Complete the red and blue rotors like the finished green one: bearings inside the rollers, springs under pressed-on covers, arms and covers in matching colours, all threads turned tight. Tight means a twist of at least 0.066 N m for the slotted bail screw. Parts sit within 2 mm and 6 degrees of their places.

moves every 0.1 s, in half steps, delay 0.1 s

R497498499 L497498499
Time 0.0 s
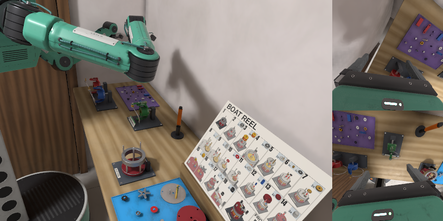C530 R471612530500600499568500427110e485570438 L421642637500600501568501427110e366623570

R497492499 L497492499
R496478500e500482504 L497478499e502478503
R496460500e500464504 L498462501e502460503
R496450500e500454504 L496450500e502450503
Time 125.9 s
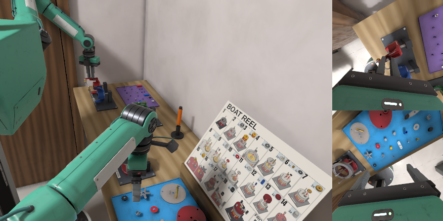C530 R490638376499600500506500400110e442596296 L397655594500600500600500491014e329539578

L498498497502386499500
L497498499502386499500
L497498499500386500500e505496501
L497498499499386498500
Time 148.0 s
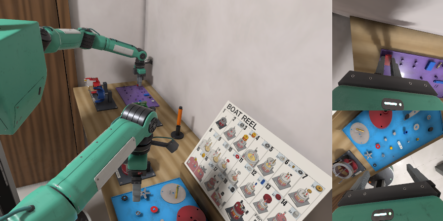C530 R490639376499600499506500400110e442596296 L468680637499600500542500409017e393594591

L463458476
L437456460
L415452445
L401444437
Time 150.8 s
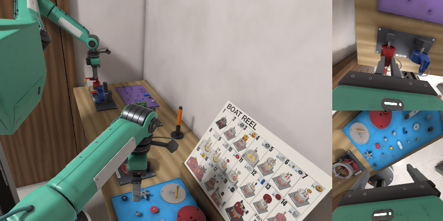C530 R490638376499600500506500400110e442596296 L403656597499600500541500409017e331544581

hold
L499504498
L499508498
L499512498
L499516498
hold
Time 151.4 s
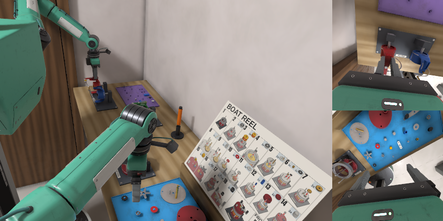C530 R490639375499600500506500400110e442596296 L403656597499600500541500409017e331544582

hold
hold
L497506499
L497498499
L497496499
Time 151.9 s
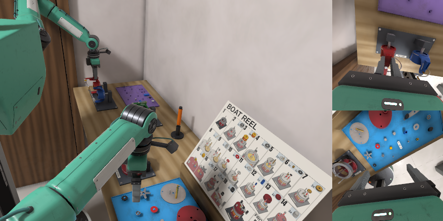C530 R490639375499600500506500400110e442596296 L403656597499600500541500409017e331544582

hold
hold
hold
L499496498500502500510
L499496498500502500506
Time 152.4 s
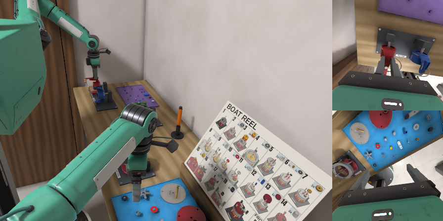C530 R490638376499600500506500400110e442596296 L403656597499600500541500409017e331544581

L498496497500500500500
hold
hold
hold
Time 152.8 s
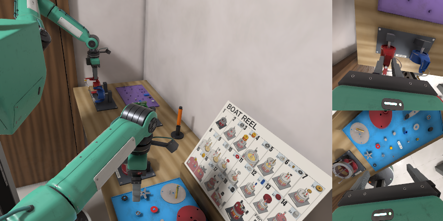C530 R490638376499600500506500400110e442596296 L403655597499600500541500409023e331544581

L501482497e494504497
L509468495
L535466484
L563476470
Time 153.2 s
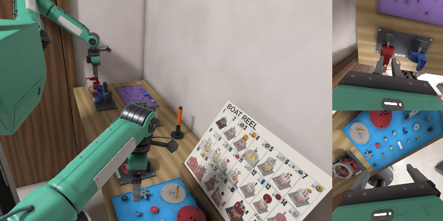C530 R490638376499600499506500400110e442596296 L405652596499600500541500409023e330544581

L594498459
L607520454
L613540452
L612550453
